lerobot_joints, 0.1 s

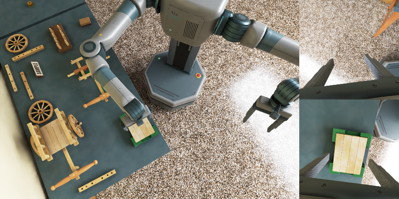R joints 90 12 -86 80 -91 94 12, 653 -1 102, 0 -1 -100, -83 56 0, 128. L joints 112 91 -88 128 90 -100 36, 430 520 219, 28 11 -95, 1 -99 -11, 100. Torso joints 622. Base. Camera 812 152 1136, -28 -14 -95, -45 89 0
{"right_j1.pos": 90.1, "right_j2.pos": 12.4, "right_j3.pos": -86.5, "right_j4.pos": 80.5, "right_j5.pos": -90.6, "right_j6.pos": 93.8, "right_j7.pos": 12.0, "right_grip.pos": 100, "left_j1.pos": 111.8, "left_j2.pos": 90.7, "left_j3.pos": -87.6, "left_j4.pos": 128.2, "left_j5.pos": 89.6, "left_j6.pos": -100.2, "left_j7.pos": 36.0, "left_grip.pos": 78, "t1.pos": 622.3, "forward.pos": 0.0, "left.pos": 0.0, "turn_left.pos": 0.0}

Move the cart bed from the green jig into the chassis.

{"right_j1.pos": 90.1, "right_j2.pos": 12.4, "right_j3.pos": -86.4, "right_j4.pos": 80.6, "right_j5.pos": -90.8, "right_j6.pos": 93.6, "right_j7.pos": 12.4, "right_grip.pos": 100, "left_j1.pos": 111.8, "left_j2.pos": 90.7, "left_j3.pos": -87.6, "left_j4.pos": 128.2, "left_j5.pos": 89.6, "left_j6.pos": -100.2, "left_j7.pos": 36.0, "left_grip.pos": 78, "t1.pos": 622.3, "forward.pos": 0.0, "left.pos": 0.0, "turn_left.pos": 0.0}
